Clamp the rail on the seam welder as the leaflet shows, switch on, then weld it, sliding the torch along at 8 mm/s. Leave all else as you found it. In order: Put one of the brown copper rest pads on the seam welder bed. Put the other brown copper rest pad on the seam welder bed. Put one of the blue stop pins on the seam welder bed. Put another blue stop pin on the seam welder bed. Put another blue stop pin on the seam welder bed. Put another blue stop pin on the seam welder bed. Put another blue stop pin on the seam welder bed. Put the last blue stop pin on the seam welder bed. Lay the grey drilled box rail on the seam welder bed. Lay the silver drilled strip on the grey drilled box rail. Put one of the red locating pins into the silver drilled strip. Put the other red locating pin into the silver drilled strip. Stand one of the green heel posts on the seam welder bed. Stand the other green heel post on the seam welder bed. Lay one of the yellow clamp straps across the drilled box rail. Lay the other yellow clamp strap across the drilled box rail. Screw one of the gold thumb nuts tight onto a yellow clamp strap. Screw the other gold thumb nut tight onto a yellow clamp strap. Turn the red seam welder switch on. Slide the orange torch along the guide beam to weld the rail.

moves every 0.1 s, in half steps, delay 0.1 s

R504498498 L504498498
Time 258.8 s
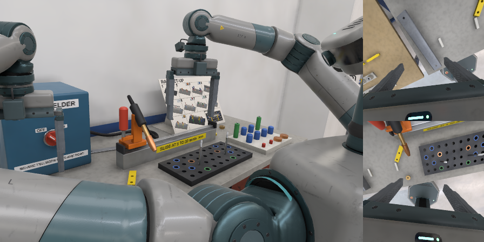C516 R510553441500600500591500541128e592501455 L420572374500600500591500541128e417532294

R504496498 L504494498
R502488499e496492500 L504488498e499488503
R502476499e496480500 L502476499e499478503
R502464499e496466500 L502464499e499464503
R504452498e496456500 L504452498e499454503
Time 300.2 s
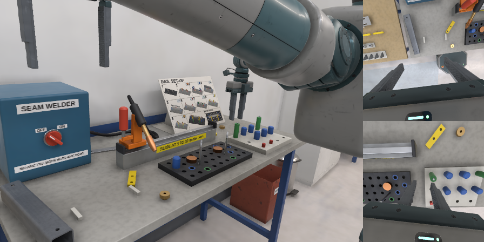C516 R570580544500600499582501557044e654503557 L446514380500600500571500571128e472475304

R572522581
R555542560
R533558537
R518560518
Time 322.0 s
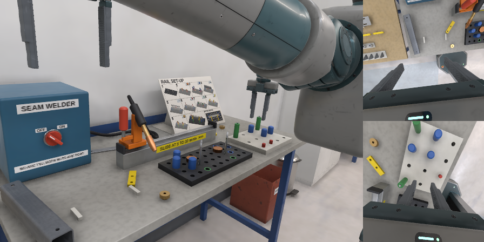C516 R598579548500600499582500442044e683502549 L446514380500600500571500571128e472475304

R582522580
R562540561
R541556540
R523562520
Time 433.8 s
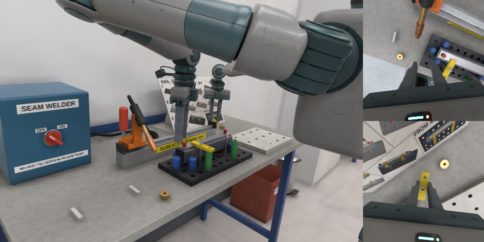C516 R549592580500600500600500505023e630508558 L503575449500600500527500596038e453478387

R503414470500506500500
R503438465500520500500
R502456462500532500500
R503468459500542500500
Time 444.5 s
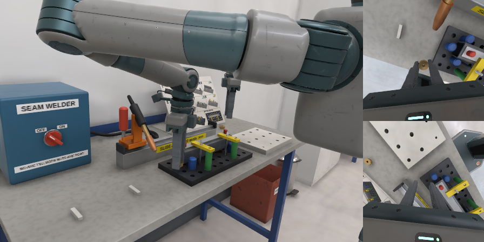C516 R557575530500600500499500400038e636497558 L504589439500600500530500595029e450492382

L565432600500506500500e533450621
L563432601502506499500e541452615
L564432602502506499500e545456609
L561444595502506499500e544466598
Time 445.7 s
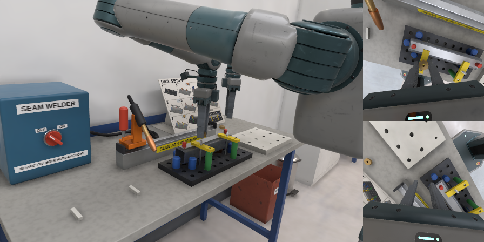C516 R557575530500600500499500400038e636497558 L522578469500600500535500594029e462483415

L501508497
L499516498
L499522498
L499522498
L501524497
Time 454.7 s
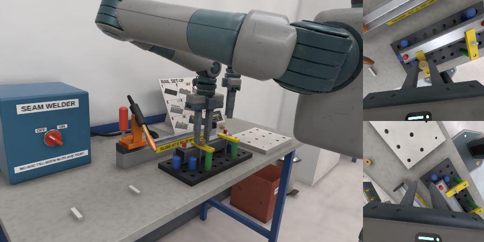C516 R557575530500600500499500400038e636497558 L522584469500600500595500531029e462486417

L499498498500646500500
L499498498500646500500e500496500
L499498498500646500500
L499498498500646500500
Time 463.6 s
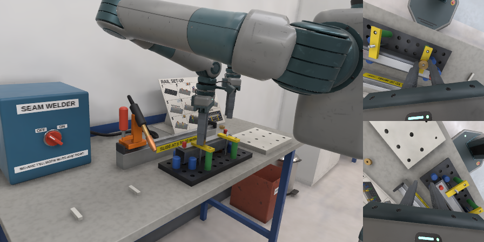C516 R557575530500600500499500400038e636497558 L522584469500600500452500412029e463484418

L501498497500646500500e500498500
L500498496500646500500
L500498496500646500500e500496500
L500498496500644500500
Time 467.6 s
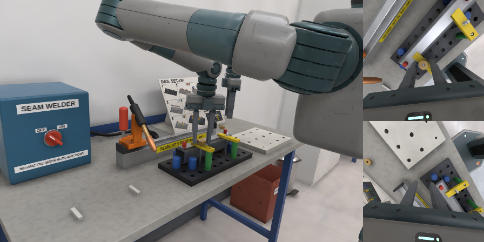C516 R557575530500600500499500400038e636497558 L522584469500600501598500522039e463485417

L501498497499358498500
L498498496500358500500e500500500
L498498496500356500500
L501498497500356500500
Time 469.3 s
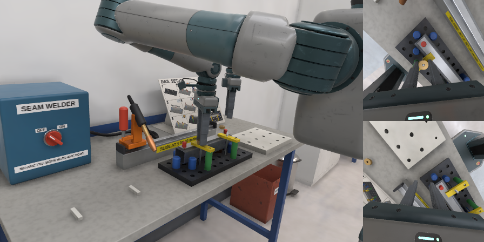C516 R557575530500600500499500400038e636497558 L522584469500600501479500598029e462487417

L499498498500546500500
L499498498500590500500
L499498498500624500500
L499498498501638502500e501500502
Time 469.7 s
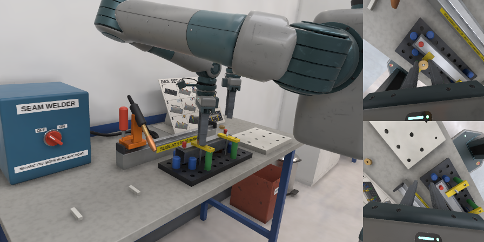C516 R557575530500600500499500400038e636497558 L522584469500600500509499600029e462487416

L499498498501642502500
L499498498501642502500e504492505
L499498498501644502500
L499498498501644502500
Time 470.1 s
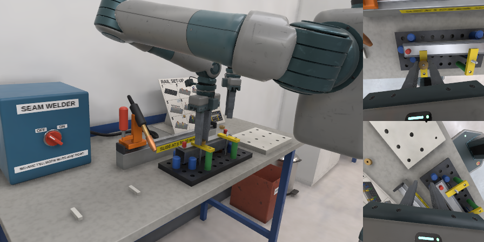C516 R557575530500600500499500400038e636497558 L522584469501600500571499570029e462487417

L499498498501644502500e501498502
L499498498501644502500
L499498498501644502500e501494502
L499498498501644502500
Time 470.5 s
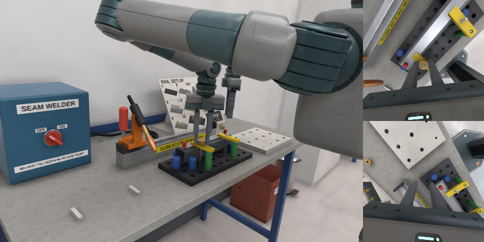C516 R557575530500600500499500400038e636497558 L522584469500600500599500486029e462486417

L499500498501644502500e501494502
L499500498503644501500
L499500498503644501500
L499500498503644501500e504496503
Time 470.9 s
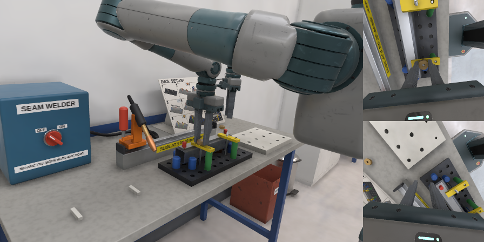C516 R557575530500600500499500400038e636497558 L522584469500600500565500424029e463485417

L499500498503644501500
L499500498503644501500
L499500498503644501500
L499500498503644501500e504498503
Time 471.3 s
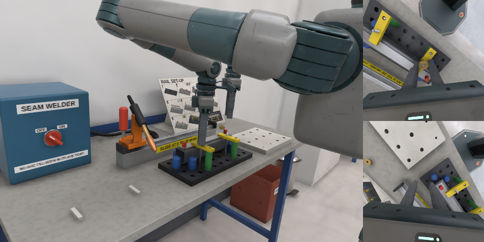C516 R557575530500600500499500400038e636497558 L522584469500600500489500401029e463484417

L499500498503644501500
L499500498500644500500
L501500497500644500500
L501500497500642500500e501502502
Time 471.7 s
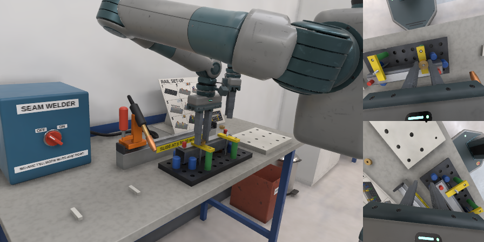C516 R557575530500600500499500400038e636497558 L522584469500600500420500440029e463484418

L499500498500642500500
L499500498500644500500
L499500498500644500500e500498500
L499500498500636500500
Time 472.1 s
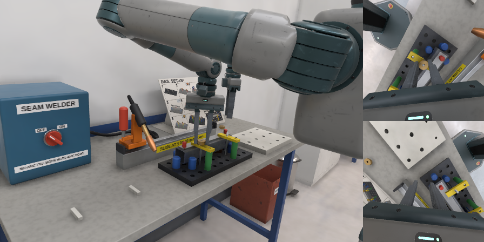C516 R557575530500600500499500400038e636497558 L522584469500600500402500518029e463484418

L499500498500598500500
L499500498500554500500
hold
hold
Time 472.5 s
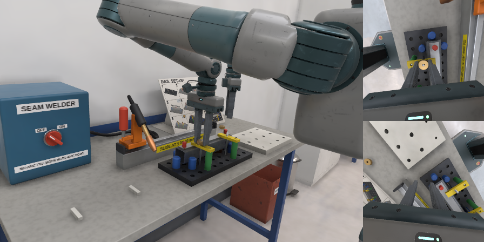C516 R557575530500600500499500400038e636497558 L522584469500600500430500571029e463483418

hold
hold
L499498498500500500510
hold
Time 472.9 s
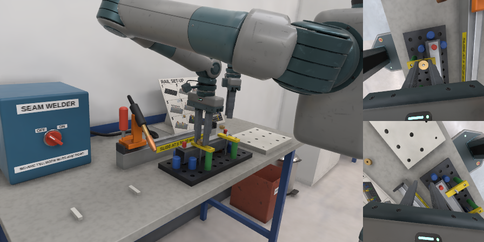C516 R557575530500600500499500400038e636497558 L522584469500600500432500573029e463483418

hold
hold
L503498496500474500500
L503498496500432500500
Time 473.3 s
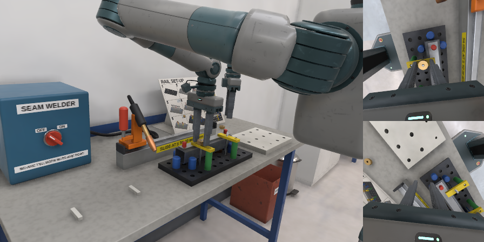C516 R557575530500600500499500400038e636497558 L522584469500600500430500572039e463483418

L501500497500392500500e501502502
L501500497500368500500
L499500498500360500500
L501498497502358499500
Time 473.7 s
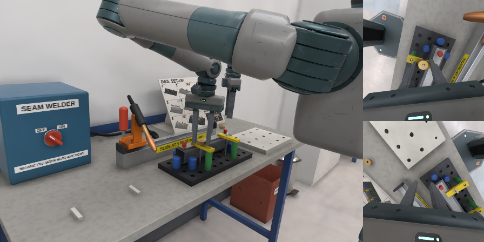C516 R557575530500600500499500400038e636497558 L522585469500600500403500523039e463484418

L501498497501358502500e497504499
L500498496500358500500
L501498497500358500500e501500502
L501498497500358500500
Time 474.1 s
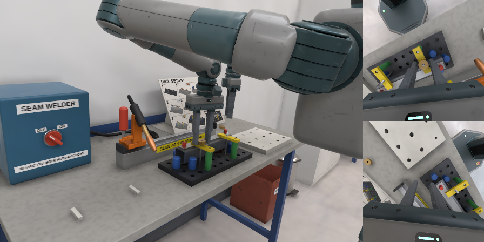C516 R557575530500600500499500400038e636497558 L522584469500600500416500445039e463484418

L501500497500358500500
L501500497500358500500e501502502
L501500497500358500500
L501498497500358500500
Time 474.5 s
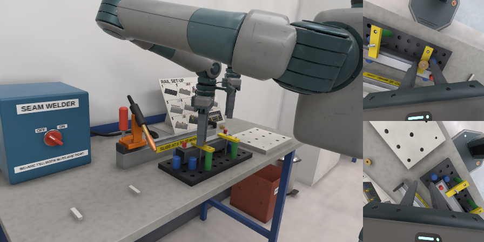C516 R557575530500600500499500400038e636497558 L522585469500600500482500402039e463485417

L500498496500358500500
L500498496500358500500e500502500
L501498497500358500500
L501498497500358500500
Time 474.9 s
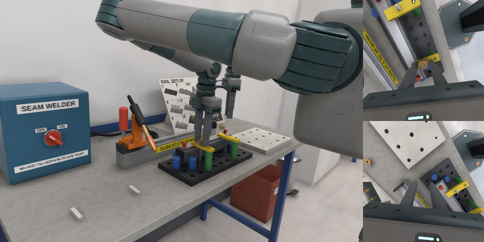C516 R557575530500600500499500400038e636497558 L522585469500600500559500419039e463485417

L501498497500358500500
L499500498500358500500e497510499
L499500498502358499500
L499498498502358499500e499504498
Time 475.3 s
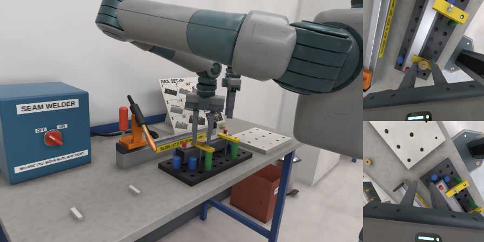C516 R557575530500600500499500400038e636497558 L522585469500600500599500487039e463486417

L501498497502358499500
L501498497500358500500
L501498497499358498500e500506500
L501498497499358498500
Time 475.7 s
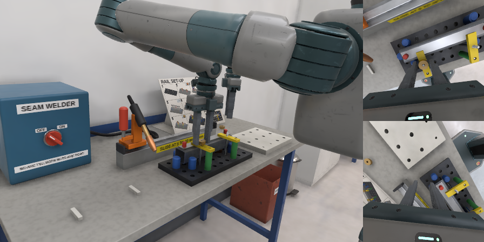C516 R557575530500600500499500400038e636497558 L522585469500600500578500563039e462487417

L501498497500358500500
L501498497500358500500e496504497
L501500497500382500500
L501498497502426499500
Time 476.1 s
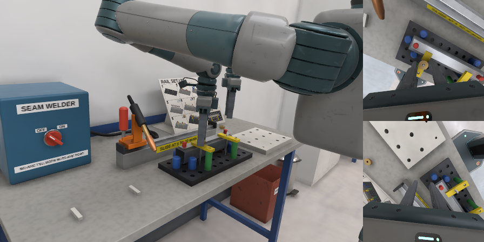C516 R557575530500600500499500400038e636497558 L522584469500600500508500600039e462487417

hold
hold
L499498498500498500500
hold
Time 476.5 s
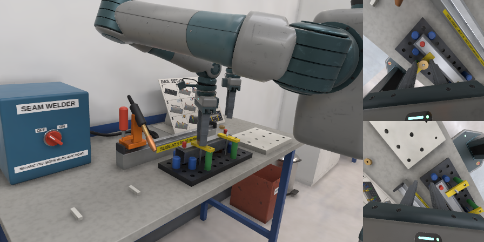C516 R557575530500600500499500400038e636497558 L522584469500600500485500599039e462487417

hold
L501500497500500500461
hold
hold
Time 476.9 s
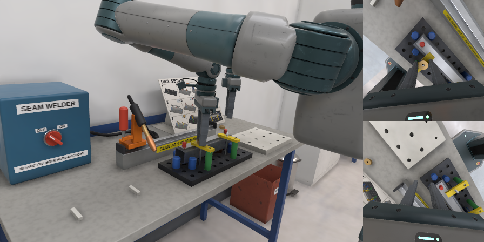C516 R557575530500600500499500400038e636497558 L522584469500600500485500599029e462487417

hold
L501500497500508500500
L501500497500544500500
L501500497500588500500
L501500497500620500500e501496502
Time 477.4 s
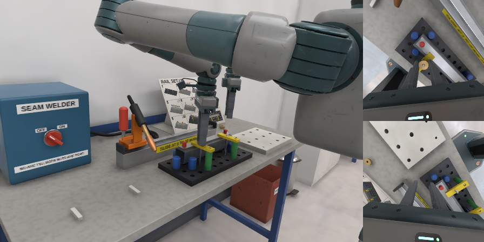C516 R557575530500600500499500400038e636497558 L522584469500600500497500600029e462488417

L501500497500634500500
L501500497500638500500
L501500497500640500500e501498502
L501500497500642500500
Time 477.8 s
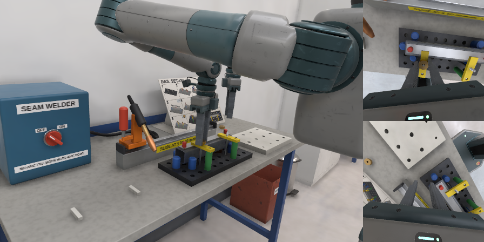C516 R557575530500600500499500400038e636497558 L522584469500600500558500581029e462487417

L501498497500642500500
L501498497500640500500e500496500
L501498497500640500500
L501498497500640500500
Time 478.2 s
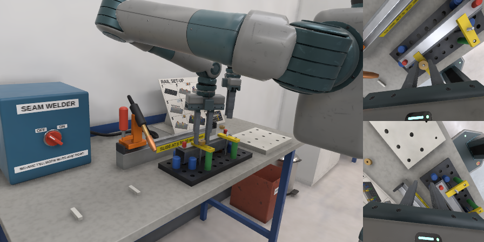C516 R557575530500600500499500400038e636497558 L522585469500600500599500514029e462486417

L501498497500640500500e500496500
L501498497500640500500
L501498497500640500500
L501498497500640500500e500496500
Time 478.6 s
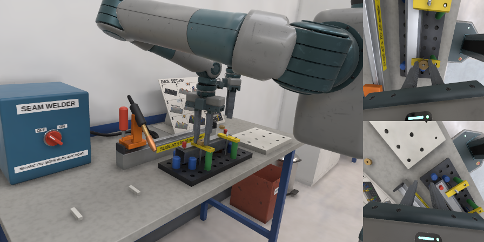C516 R557575530500600500499500400038e636497558 L522585469500600500579500439029e463485418

L499498498500640500500
L499498498500642500500
L499498498500642500500e500498500
L499498498502642499500
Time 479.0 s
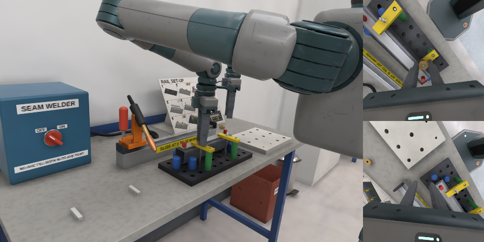C516 R557575530500600500499500400038e636497558 L522585469500600500512500401029e463485418

L499498498502642499500
L501498497503642501500e503496501
L501498497501644502500
L503498496501644502500
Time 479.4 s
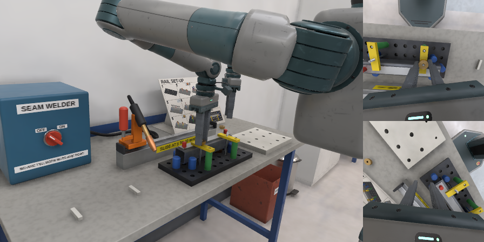C516 R557575530500600500499500400038e636497558 L522585469500600500437500422030e463485417

L501498497500642500500
L501498497500642500500e500498500
L501498497500642500500
L501498497500642500500
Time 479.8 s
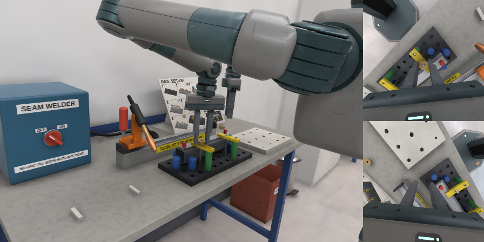C516 R557575530500600500499500400038e636497558 L522585469500600500400500491029e463484418

L501498497500636500500e500498500
L501498497500598500500
hold
hold
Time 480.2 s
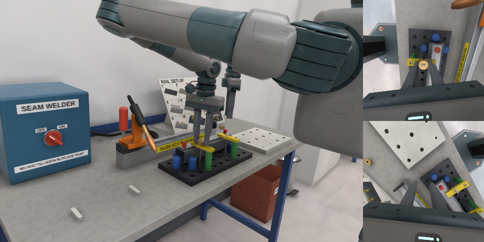C516 R557575530500600500499500400038e636497558 L522584469500600500420500560030e463483418

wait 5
L500498496
hold
hold
R502478508500496500507 L500498496500502500515
R503464525500492500500 L500494496
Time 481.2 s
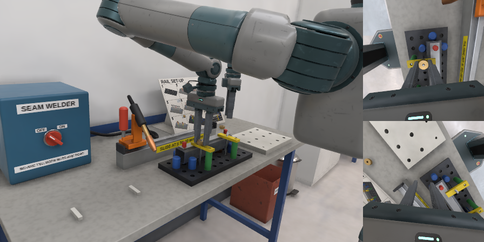C516 R557575530500600500499500400038e637497558 L522584469500600500426500567029e463483418

R507476561500480500500 L500478496
R512504592500470500500 L501464497500494500500
R516534618500460500500e531520501 L502466499500458500500
R517548629500456500500e527524501 L502478499500418500500
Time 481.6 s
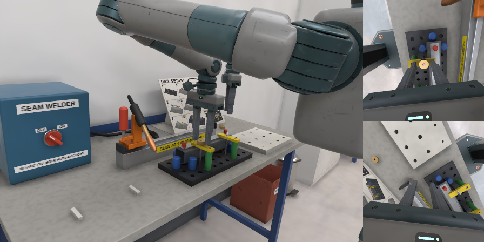C516 R558572538500600500508500400045e640496558 L522582468500600500426500568044e463481417

R515552635501454502500e518524500 L499492498500386500500
R515552635503454501500 L499496498500374500500
R515552635503456501500 L498498496500370500500e500496500
R515552635503456501500 L500498496500368500500
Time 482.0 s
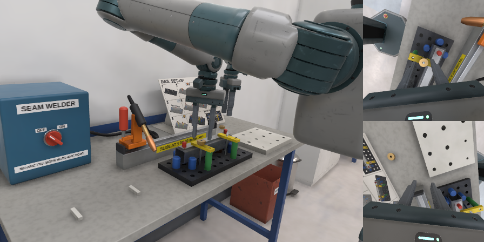C516 R560580560500600499533499406045e644500558 L522579469500600500402500520044e464479416

R516554636503456501500 L500498496500368500500
R517556634503454501500 L500498496500374500500e499494498
R515558626503456501500 L490486494500402500500
R512560609503460501500 L479474488500432500500
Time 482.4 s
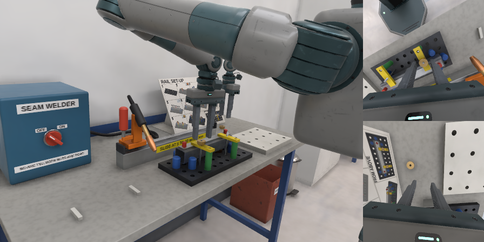C516 R563589583500600499556499417045e642505558 L522579468500600500414500448044e464479416

R507562576504474500500 L465468481500450500500
R503558543504486500500 L452472474500454500500
R501542515 L446480470500452500500
L443482469500452500500
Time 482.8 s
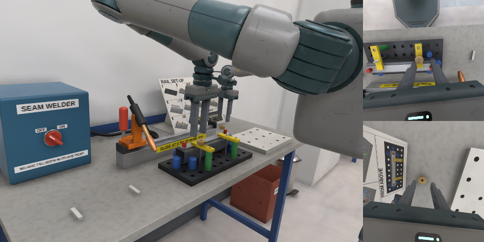C516 R564600598500600499570499428045e637511558 L518575467500600500439500421044e462475411

L442484470500452500500e479490441
L442482470500450500500
L442484470500450500500
L444484471500450500500
